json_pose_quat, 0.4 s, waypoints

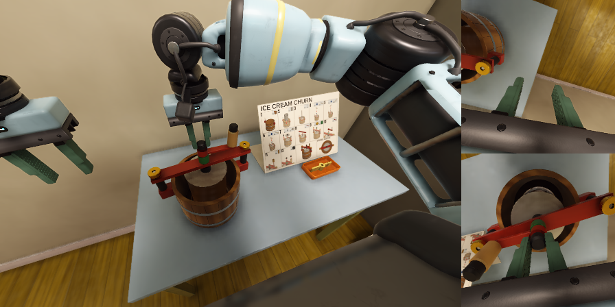R 505 -42 293, 0 0 -100, 0 100 0, 22. L 454 203 330, 0 0 -100, -10 100 0, 44. Base. Head -18 45. Camera 201 -25 547, 67 -21 -71, -30 -95 0
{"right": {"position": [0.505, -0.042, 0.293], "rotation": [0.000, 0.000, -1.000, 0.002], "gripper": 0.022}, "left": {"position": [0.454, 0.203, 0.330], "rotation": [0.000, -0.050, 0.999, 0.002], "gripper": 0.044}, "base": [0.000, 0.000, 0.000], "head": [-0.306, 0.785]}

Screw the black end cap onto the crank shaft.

{"right": {"position": [0.505, -0.041, 0.274], "gripper": 0.000}}
